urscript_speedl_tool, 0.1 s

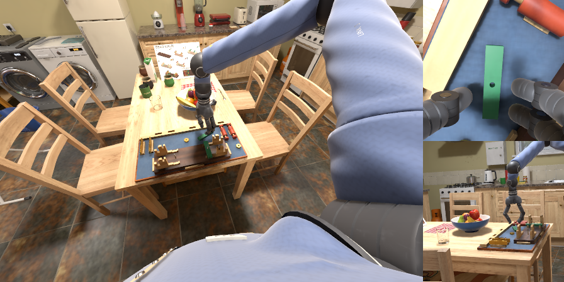R -37 584 602, 1 100 -1, 64 -2 -77, 40, tips 0 -35 176, 15 28 178, -15 28 178. Base. Camera 670, 0 76 65, 100 0 0

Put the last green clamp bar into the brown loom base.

speedl(in_tool([-0.003, -0.001, 0.004, 0.00, 0.00, 0.00]), a=5)
rq_move(197)
set_thumb([0.000, 0.037, -0.012])
set_index([0.000, -0.021, -0.011])
set_middle([0.000, -0.020, -0.001])
set_base([0.000, 0.000, 0.00])
